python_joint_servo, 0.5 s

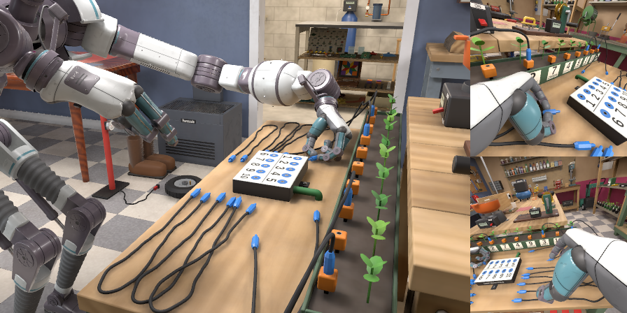R joints 99 82 -59 123 73 -45 74, 704 -299 195, 17 62 -76, 97 -25 1, 50, tips 22 10 153, 21 106 155, 9 54 92. L joints 96 37 -55 65 104 -60 -3, 911 155 1, -29 -58 -76, -89 45 0, 0, tips 25 -42 133, 27 -68 135, 9 -55 87. Torso joints 284. Base. Camera 1084 -856 409, -35 86 -37, 93 37 0
right.servo_j([1.728, 1.432, -1.022, 2.153, 1.281, -0.786, 1.300])
right.gripper.move(0.050)
right.move_thumb(0.022, 0.010, 0.153)
right.move_index(0.021, 0.106, 0.155)
right.move_middle(0.009, 0.054, 0.092)
left.servo_j([1.671, 0.640, -0.958, 1.140, 1.820, -1.047, -0.059])
left.gripper.move(0.000)
left.move_thumb(0.025, -0.042, 0.133)
left.move_index(0.027, -0.068, 0.135)
left.move_middle(0.009, -0.055, 0.087)
torso.move(0.284)
base.move(0.000, 0.000, 0.000)

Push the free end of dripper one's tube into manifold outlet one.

right.move_thumb(0.022, 0.009, 0.153)
right.move_index(0.021, 0.106, 0.154)
right.move_middle(0.009, 0.055, 0.092)
left.servo_j([1.704, 0.653, -0.975, 1.157, 1.832, -1.054, -0.033])
left.move_thumb(0.025, -0.047, 0.131)
left.move_index(0.028, -0.063, 0.133)
left.move_middle(0.009, -0.055, 0.080)
